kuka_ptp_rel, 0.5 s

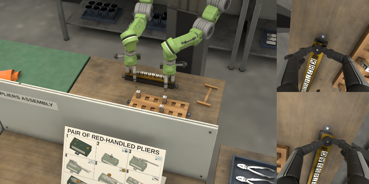R joints -14 -15 66 52 124 141 -69, 461 -113 61, -10 -5 -99, -88 -47 11, 20, tips 18 -4 142, 18 31 148, -18 60 147, -18 -60 147. L joints -12 -18 58 67 125 147 -18, 434 100 59, -10 -5 -99, 88 46 -11, 20, tips 19 3 141, 18 -33 147, -18 -60 147, -18 60 147. Torso joints 750. Base. Camera 1672 605 1330, -61 -34 -71, -46 89 -3

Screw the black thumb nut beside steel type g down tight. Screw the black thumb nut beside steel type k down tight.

R: PTP_REL {A1 0.37, A2 0.84, A3 -1.11, A4 0.60, A5 -0.18, A6 0.68, A7 4.58}
R: GRIP(5.2)
L: PTP_REL {A1 -0.47, A2 -0.41, A3 0.92, A4 -0.91, A5 0.18, A6 -0.64, A7 -4.60}
L: GRIP(4.7)
